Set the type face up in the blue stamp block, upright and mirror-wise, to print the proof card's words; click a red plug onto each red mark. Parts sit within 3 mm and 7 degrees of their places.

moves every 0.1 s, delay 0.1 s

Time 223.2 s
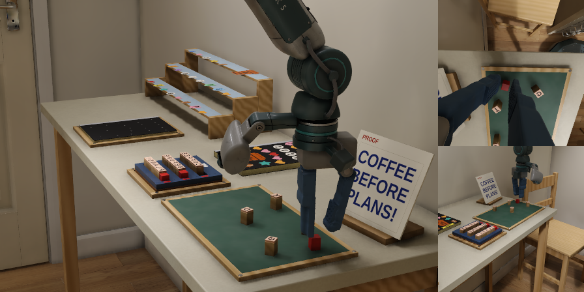C518 R540619510500600500401500484021e478485488

R498499501
hold
hold
R499503500
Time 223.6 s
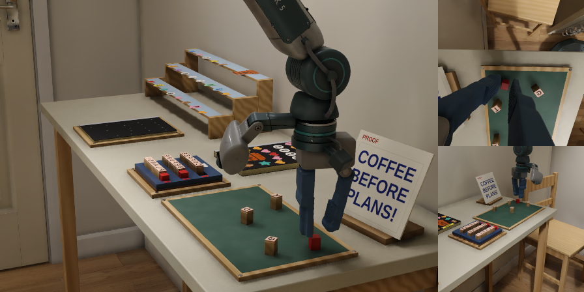C518 R539619510500600500401500484021e478485488

R499507500
R499511500
R499511500
R499509500
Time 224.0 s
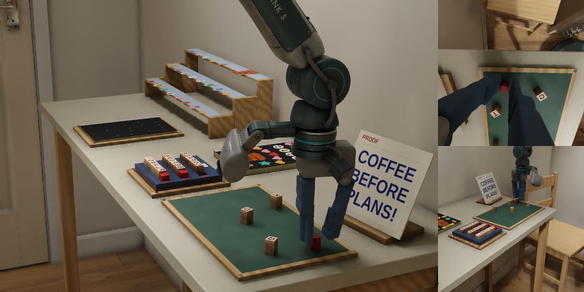C518 R540624510500600500401500484021e480489489

R501505500501500500491
R501501500
hold
hold
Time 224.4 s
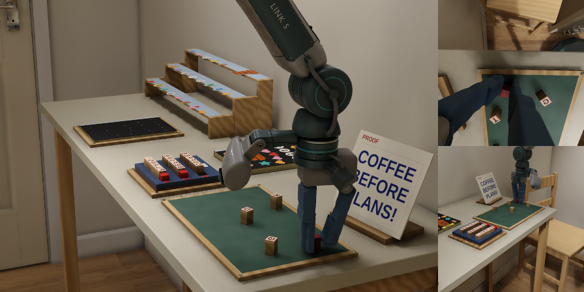C518 R540626510500600501401500484015e481490488

hold
hold
R499496500
R499484500
R498473501
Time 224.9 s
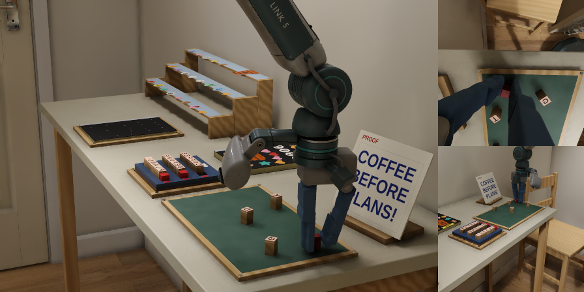C518 R540625510500600501401500484015e481490488

R495474505
R491483512499499500500
R485488524499497500500
R480489534500496500500
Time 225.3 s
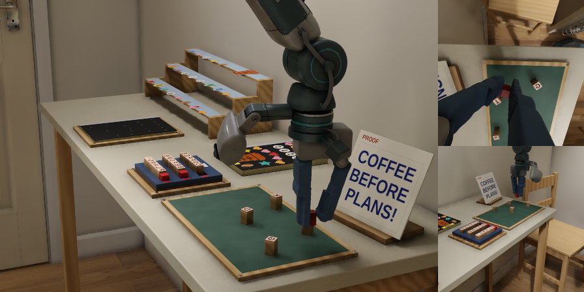C518 R538616514500600500402500483015e477483489

R474492543500496500500
R470496548500496500500
R469497550501495500500
R469498550501494500500
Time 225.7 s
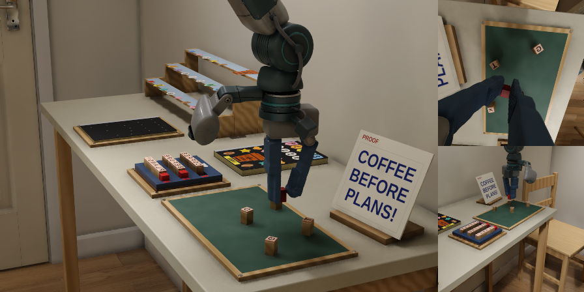C518 R525613536501600500403501475015e468479502

R469499550501495501500
R469499550500495501500
R470498550500495500500
R469498550501495500500
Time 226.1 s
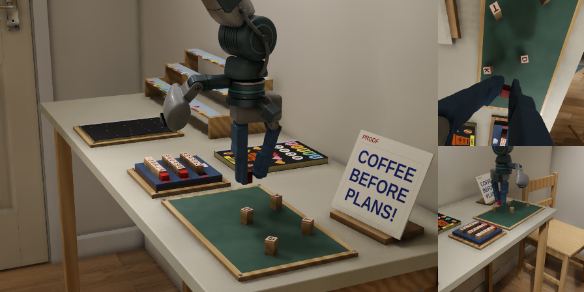C518 R513613555500600499405500469015e463480512

R469499550501495500500
R471499549501495500500
R473502544501495500500
R477505537501496500500
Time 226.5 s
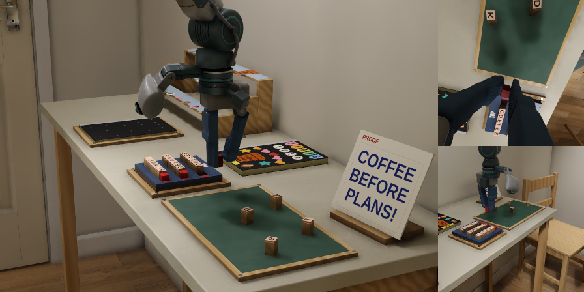C518 R500613577500600500408500462015e454483524

R483507526501497500500
R490506515
R496504506
R499502501
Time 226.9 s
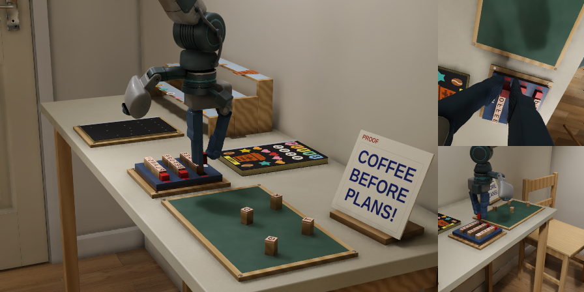C518 R493617588501600500409501458015e450488531

hold
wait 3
R500498498
R501498497
hold
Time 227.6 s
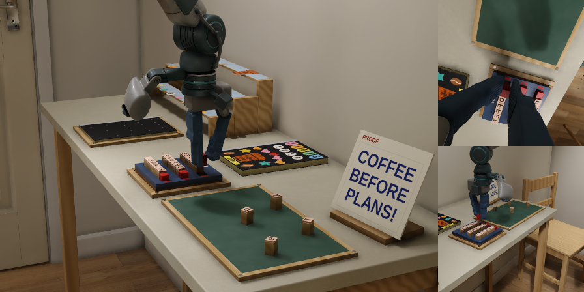C518 R493617587500600501409501458015e450488531

hold
hold
R499500499
R499503499
R499504499
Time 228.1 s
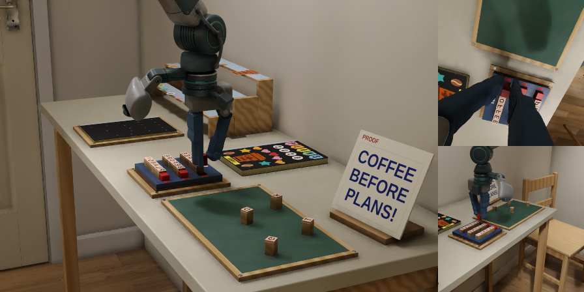C518 R493617587500600501409501458015e450489531

R500504500
R500504499
R500505499
R499504499
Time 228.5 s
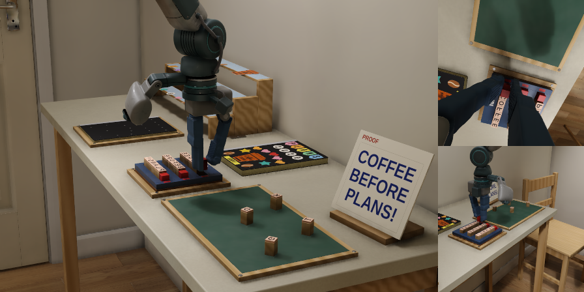C518 R493620587500600500409501458015e451491532

R499502500
R499500501
R499501501
R499503500
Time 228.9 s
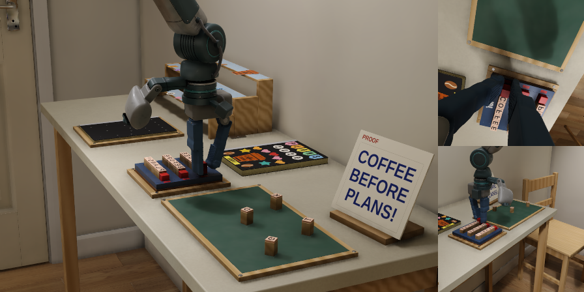C518 R493621588500600500409501458015e451492532

R500504499
hold
hold
hold
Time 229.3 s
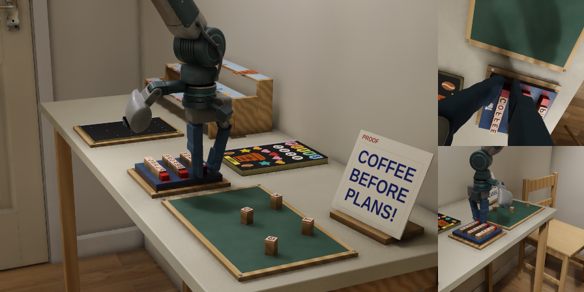C518 R493623588500600500409501458015e451493533

R499499499500500500510
R499499499500500500506
hold
hold
hold
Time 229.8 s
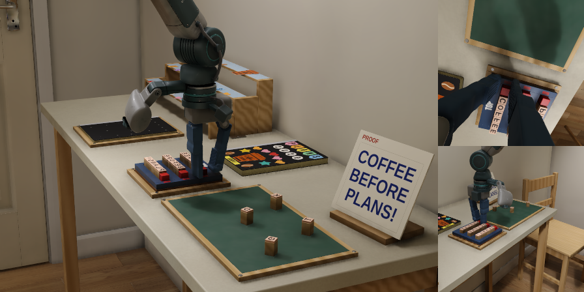C518 R493623588500600500409501458021e451493533

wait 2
R499498498
R498496498
R499491499
R500488499
R500487499
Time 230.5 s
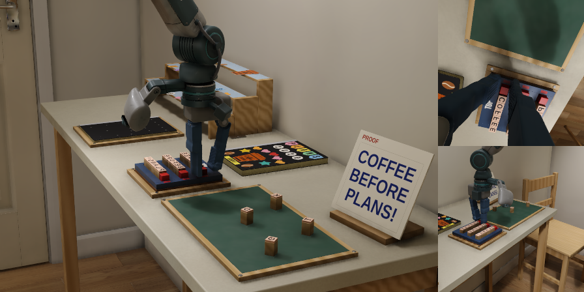C518 R493621588500600500409501458021e451492532

R499490499
R499494499
hold
hold
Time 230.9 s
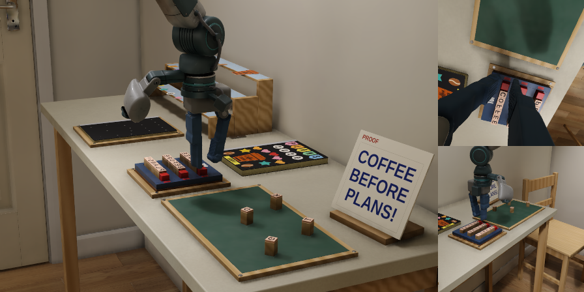C518 R493618588500600500409501458021e450489531

R506500501
R512501503
R509503502
R503505500
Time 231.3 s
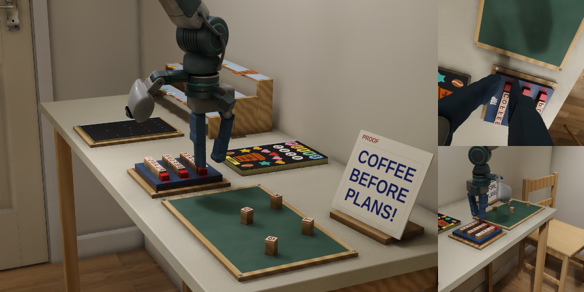C518 R495618589500600500409501458021e451491532

R499506499
R499506498
R499507498
R499509499
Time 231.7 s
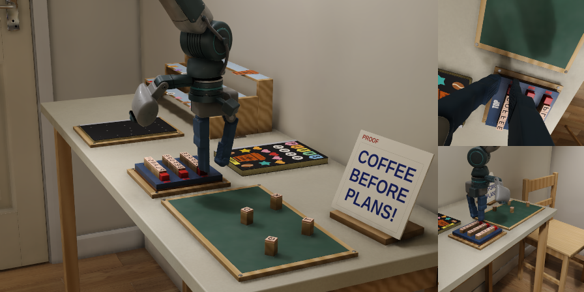C518 R496620589501600501409501458021e452493532

R499510499
hold
hold
R499502499499500500500
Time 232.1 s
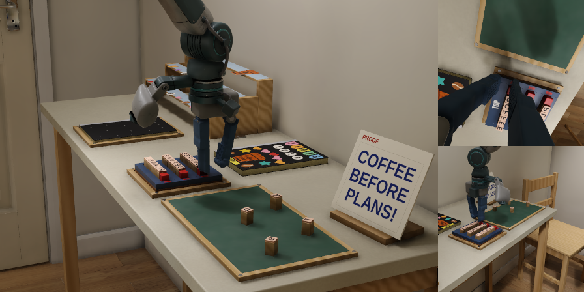C518 R496620589500600501409501458021e452494532

R499497499
R499493499
R498489498500500499503
R496483496
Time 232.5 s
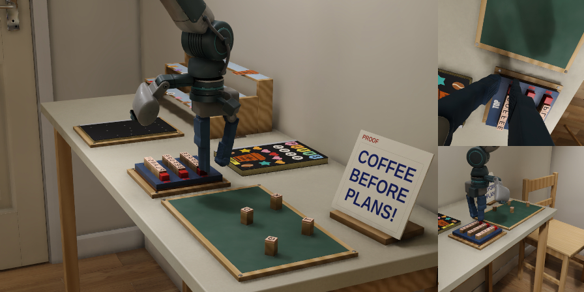C518 R497620589500600500409500458021e452493532

R494478495500500500508
R491474493
R487473490500500500510
R483472488
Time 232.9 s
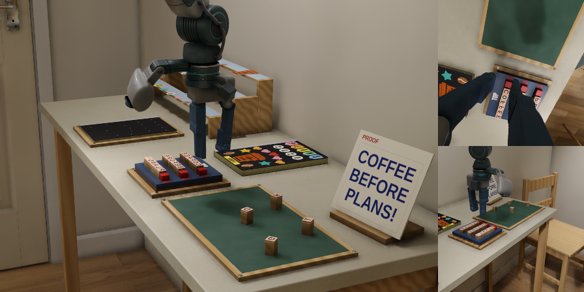C518 R493610587501600500409501458035e448482528

R480473486500500500509
R480476486
R480478486499500501508
R482481487
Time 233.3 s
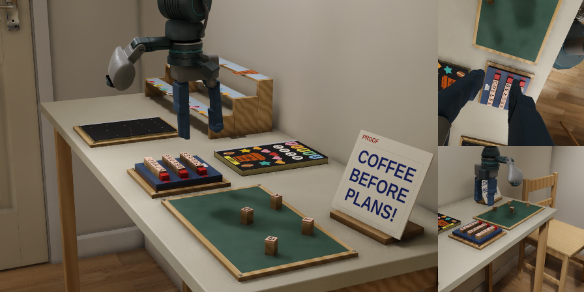C518 R485599581501600501409501458054e442470523

R484485489
R489490492
R493493495
hold
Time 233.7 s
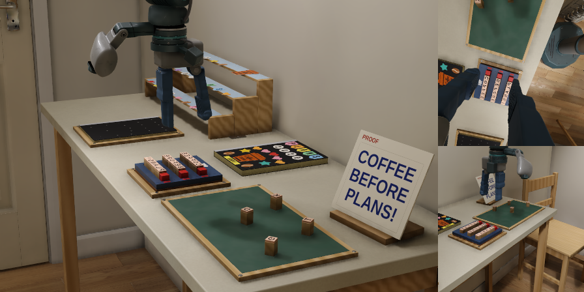C518 R479594577500600500409500458058e438465520

R499498498500500500503
R500499498500500500503
hold
hold
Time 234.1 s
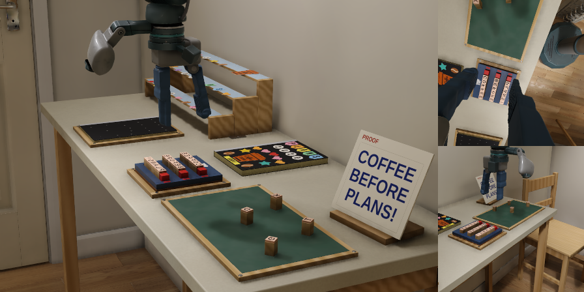C518 R479593576500600500409500458061e438464520

hold
hold
hold
hold
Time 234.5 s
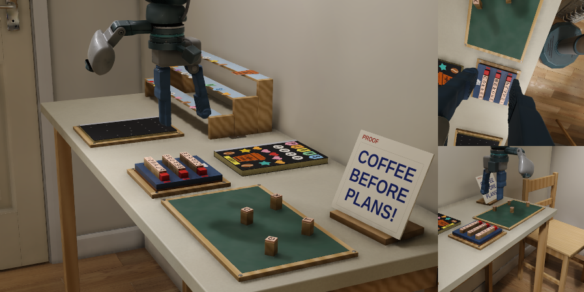C518 R479593576500600500409500458061e438464520

hold
hold
hold
hold
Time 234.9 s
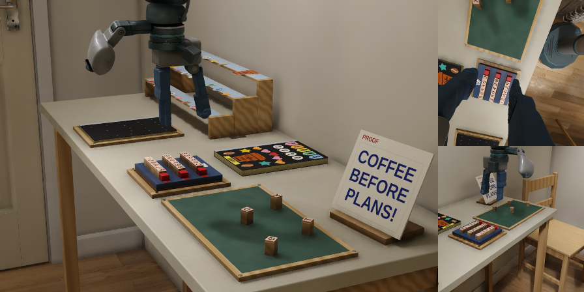C518 R479593576500600500409500458061e438464520

done
